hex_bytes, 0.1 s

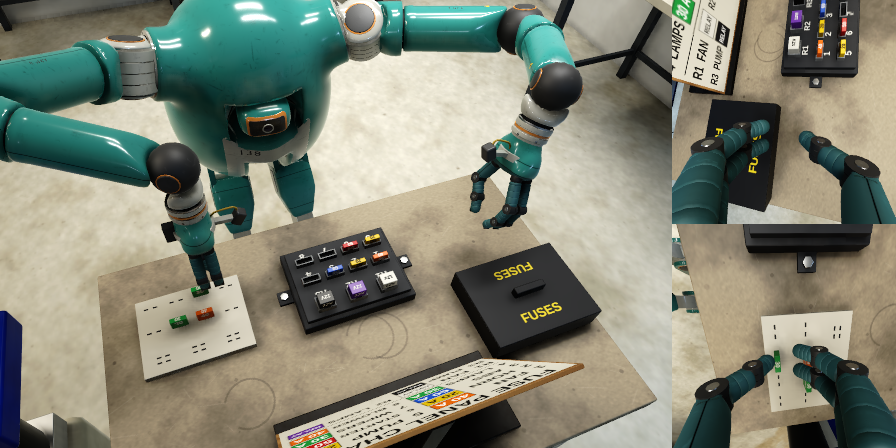R -210 728 457, 4 99 -10, 34 -10 -94, 19, tips 0 -19 146, 12 17 147, -12 17 146. L 274 665 543, -29 90 -33, -39 20 90, 32, tips 0 25 146, 12 -24 147, -12 -24 147. Base. Camera 814, 1 79 61, 100 -1 0

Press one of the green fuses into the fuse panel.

7B77E1869800800800D92800800800800800800800800800800800800800800800BEF800800800800800800800800800800800800
